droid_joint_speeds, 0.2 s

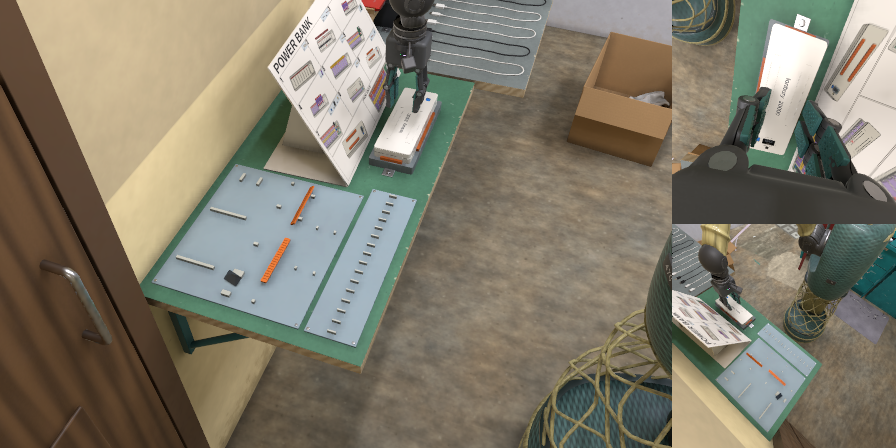R joints 161 27 -7 113 -31 -47 -68, 629 -438 111, 0 0 -100, 96 -28 0, 44. Torso joints 520. Camera 650 665 926, 8 -67 -74, -100 -9 -3

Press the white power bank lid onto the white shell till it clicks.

[0.02, 0.05, -0.08, 0.04, -0.05, 0.05, -0.04, 0.61, 0.000]
